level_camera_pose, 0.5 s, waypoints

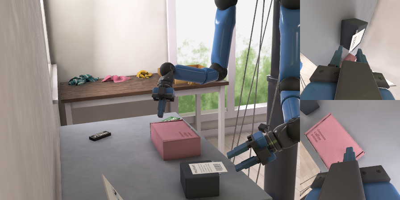R 23 493 1532, -20 77 -61, -95 0 31, 0. L 257 529 1100, -86 49 11, -50 -87 -4, 45. Base. Camera 622, -1 27 96, 100 5 0
R506623633480577439405500531000 L564632525414549511450413496045 B500500500

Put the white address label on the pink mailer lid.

L556633525414549511450414496045
